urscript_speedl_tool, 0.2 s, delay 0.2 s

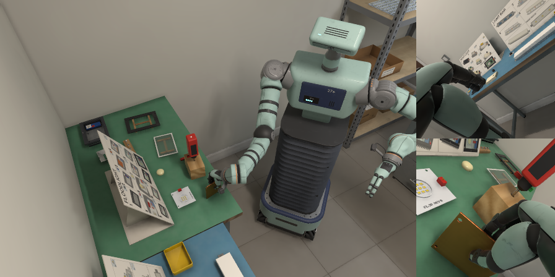R -21 1106 800, -16 99 -1, -62 -9 78, 5, tips 12 29 104, 17 50 104, 3 42 104. L 571 986 680, -29 89 -35, 56 46 69, 81, tips 13 10 103, 18 -89 104, 3 -89 105. Base. Camera 1165, -3 71 70, 100 4 0

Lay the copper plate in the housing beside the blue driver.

speedl(in_tool([0.007, -0.001, -0.016, -0.02, -0.13, 0.01]), a=5) # right
rq_move(195) # right
set_thumb([0.000, -0.009, 0.000]) # right
set_index([0.000, 0.011, 0.000]) # right
set_middle([0.000, 0.036, 0.005]) # right
speedl(in_tool([0.000, 0.000, 0.000, 0.00, 0.00, 0.00]), a=5) # left
rq_move(0) # left
set_thumb([0.000, 0.000, 0.000]) # left
set_index([0.000, 0.000, 0.000]) # left
set_middle([0.000, 0.000, 0.000]) # left
set_base([0.000, 0.000, 0.00])
